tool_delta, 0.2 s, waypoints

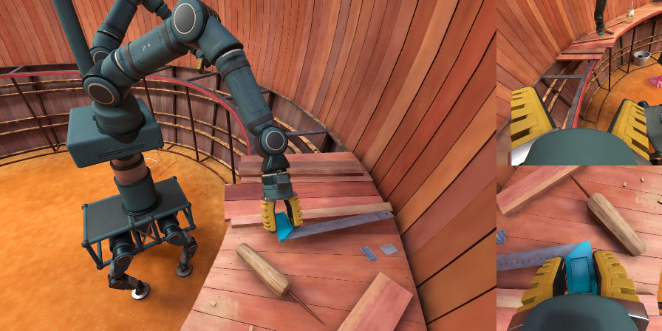R 83 425 367, 15 79 -59, -97 0 -25, 38. L -183 240 1222, 53 32 -78, -82 41 -39, 87. Camera 479, 0 57 82, 100 0 0

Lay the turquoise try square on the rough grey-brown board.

R503500487500500500490 L500500500500500500501
